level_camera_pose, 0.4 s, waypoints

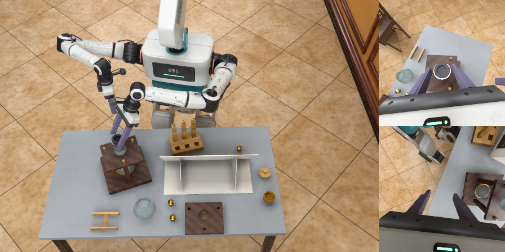R -406 1438 1261, 0 100 0, 26 0 -97, 74. L -346 1375 1017, -43 86 -26, -51 0 86, 67. Base. Camera 1655, -2 79 62, 100 2 0
R399859565500600500526500403074 L414844504457586474449500586067 B500500500

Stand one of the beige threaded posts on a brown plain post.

L416835504459587473445500584067
